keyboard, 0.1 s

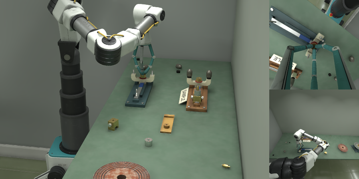R 37 713 1852, 0 100 1, 15 -1 99, 10, tips 0 -12 199, 9 6 199, -10 6 199. Base. Camera 795, 0 40 92, 100 1 0

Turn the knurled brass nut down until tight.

> s1 q10 z3
